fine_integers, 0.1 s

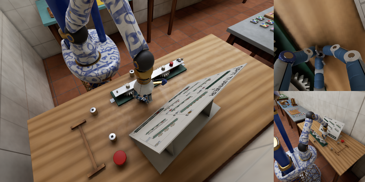R 484 141 859, 0 0 -100, 58 -82 0, 13, tips 0 -13 147, 14 8 147, -13 7 147. Base. Camera 773 -45 1423, -51 26 -82, 52 85 -5
48397,14124,85891,29913,9533,54,1274,0,-1251,14653,1391,788,14660,-1284,700,14676,0,0,0

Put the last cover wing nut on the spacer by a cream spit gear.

48302,14037,87966,29609,10442,53,17,0,-523,14309,373,229,14222,-399,209,14181,5,9,-1
